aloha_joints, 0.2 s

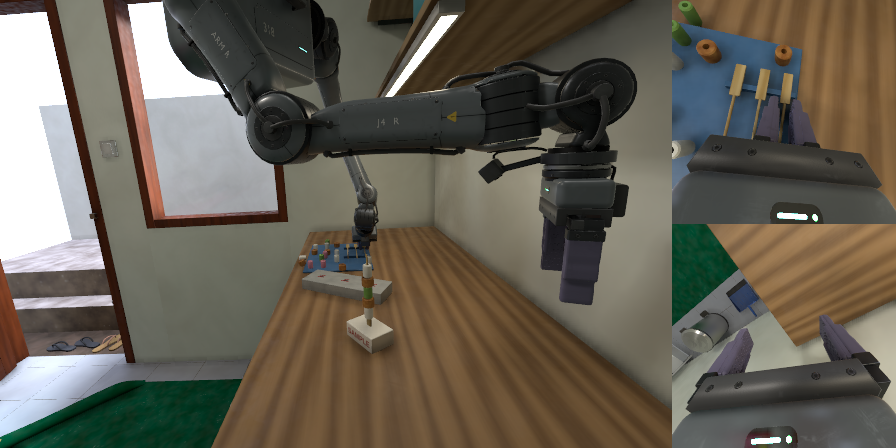R joints 25 -3 -6 71 1 -96 5, 570 -190 234, 0 0 -100, 0 100 0, 94. L joints -16 49 -47 78 -27 -73 10, 64 524 30, -26 66 -71, 93 37 0, 18. Torso joints 679. Base. Camera 459 -632 394, -40 89 -21, 92 40 -6
[-0.278, 0.861, -0.819, 1.368, -0.480, -1.267, 0.175, 0.19, 0.431, -0.044, -0.100, 1.239, 0.021, -1.673, 0.088, 1.00, 0.679, 0.000, 0.000, 0.000]

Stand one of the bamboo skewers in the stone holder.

[-0.278, 0.861, -0.818, 1.369, -0.480, -1.268, 0.175, 0.00, 0.431, -0.044, -0.100, 1.239, 0.021, -1.673, 0.088, 1.00, 0.679, 0.000, 0.000, 0.000]
